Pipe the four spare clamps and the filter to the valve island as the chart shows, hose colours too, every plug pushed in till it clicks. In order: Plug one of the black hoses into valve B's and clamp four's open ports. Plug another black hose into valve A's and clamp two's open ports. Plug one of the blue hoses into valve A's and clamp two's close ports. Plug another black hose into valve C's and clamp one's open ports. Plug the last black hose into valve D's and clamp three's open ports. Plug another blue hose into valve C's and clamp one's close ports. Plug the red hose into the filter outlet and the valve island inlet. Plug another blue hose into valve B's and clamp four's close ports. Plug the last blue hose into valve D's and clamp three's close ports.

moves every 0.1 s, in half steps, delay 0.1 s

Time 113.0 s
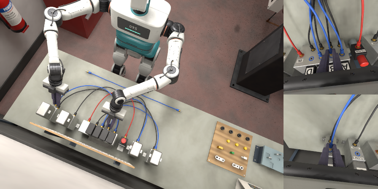C572 R401786320482588456592500462012e405720423 L482786286481588456591500459013e562720347

R487500469 L487500467
R484500463 L484500463
R482500461 L484500461
hold
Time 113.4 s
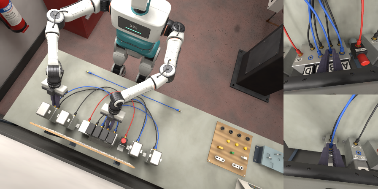C572 R401786318483589458592500462012e408720420 L482786284482589458592499460013e558722348

R488500474 L488500472
R493500483 L493500481
R495500491 L496500489
R498500498 L501500496
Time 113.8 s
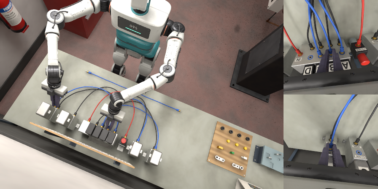C572 R401786318482588457592500462012e406720422 L482786284482589457591500460013e560721348

R500500500 L500500498
L500500498
R500498500
hold
